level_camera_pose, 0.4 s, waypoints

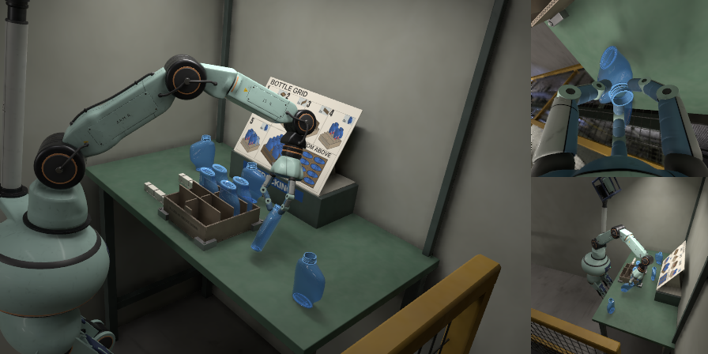R 104 665 1202, -15 90 -42, 98 8 -18, 28, tips 0 -21 146, 20 11 146, -20 10 145. Base. Camera 805, 4 43 90, 99 -10 0
R526666550485590458598508482028t500500500i500500500m500500500 B500500500

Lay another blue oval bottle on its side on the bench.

R514675539461579453582553521014t500505498i490496496m510498496
